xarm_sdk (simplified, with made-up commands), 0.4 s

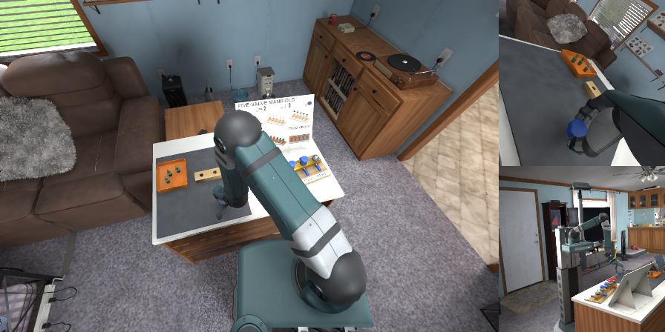R 397 299 875, 0 0 -100, 77 64 0, 31, tips 15 25 124, 24 70 125, 7 71 125. Base. Head 0 56. Camera 11 174 1745, 56 0 -83, 0 -100 0
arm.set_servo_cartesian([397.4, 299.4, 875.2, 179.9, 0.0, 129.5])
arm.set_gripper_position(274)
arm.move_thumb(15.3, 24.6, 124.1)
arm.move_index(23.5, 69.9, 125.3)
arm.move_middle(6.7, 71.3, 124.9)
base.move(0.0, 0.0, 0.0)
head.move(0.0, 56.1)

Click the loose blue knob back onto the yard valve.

arm.set_servo_cartesian([426.6, 241.0, 936.6, 179.7, -0.1, 121.1])
arm.set_gripper_position(142)
arm.move_thumb(16.4, 36.2, 121.2)
arm.move_index(22.8, 64.2, 124.2)
arm.move_middle(6.6, 65.5, 123.2)
base.move(0.1, 0.0, 0.0)
head.move(-0.2, 56.1)
